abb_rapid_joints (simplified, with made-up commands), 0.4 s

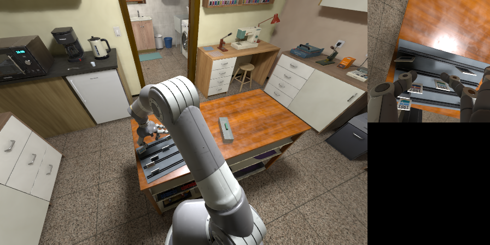R joints -34 40 1 94 -20 54 78, 551 325 100, 4 -5 -100, 61 -79 6, 56, tips 0 -41 176, 30 125 156, 0 39 178, -30 125 156. Torso joints 763. Camera 20 151 832, 68 -5 -73, -7 -100 0
MoveAbsJ [-34.4,39.7,1.0,94.2,-20.2,53.9,77.7], v10, fine, tool0;
g_MoveTo 56.1;
Set_thumb [0.0,-40.7,175.8];
Set_index [30.3,125.3,156.4];
Set_middle [0.0,38.7,178.3];
Set_ring [-30.3,125.2,156.4];
Set_torso [762.6];

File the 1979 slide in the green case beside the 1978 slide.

MoveAbsJ [-40.4,43.4,1.0,88.6,-20.5,56.3,82.4], v200, fine, tool0;
g_MoveTo 56.5;
Set_thumb [0.0,-40.3,175.7];
Set_index [30.3,125.6,156.0];
Set_middle [0.0,38.3,178.0];
Set_ring [-30.3,125.6,156.0];
